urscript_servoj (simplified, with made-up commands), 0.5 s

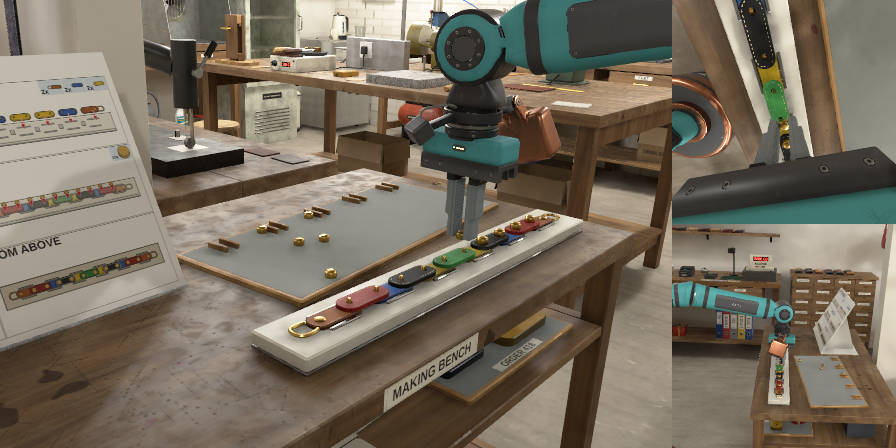R joints 9 4 97 0 78 100, 688 -99 61, 0 0 -100, 95 -32 0, 13. Camera 512 704 333, 38 -87 -32, -91 -41 2
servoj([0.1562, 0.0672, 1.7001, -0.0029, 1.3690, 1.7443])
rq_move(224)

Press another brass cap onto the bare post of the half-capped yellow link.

servoj([0.1570, 0.0604, 1.7101, -0.0027, 1.3688, 1.7432])
rq_move(255)
